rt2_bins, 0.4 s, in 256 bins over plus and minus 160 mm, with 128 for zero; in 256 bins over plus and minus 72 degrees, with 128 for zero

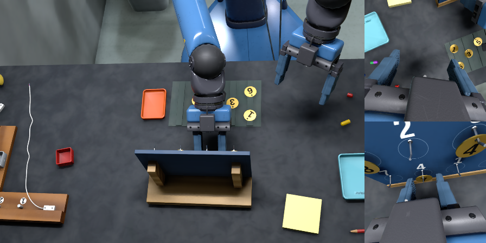R 758 -101 898, 76 -5 -64, -6 -100 0, 42. L 643 106 999, 42 -23 -87, -56 -83 -5, 94. Camera 1127 -4 1883, -43 -15 -89, -1 99 -16

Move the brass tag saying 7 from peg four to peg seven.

0 128 128 128 128 128 128 199 128 128 128 128 128 128 0
